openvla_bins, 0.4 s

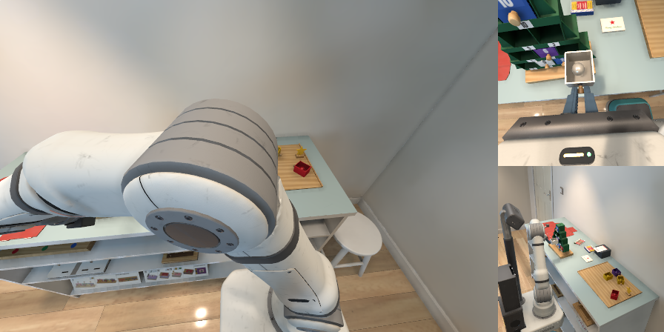R -383 113 474, -4 22 98, 100 -7 6, 11. Base. Camera 584, 0 -72 -69

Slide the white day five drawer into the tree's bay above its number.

64 120 120 128 122 122 1 128 128 128
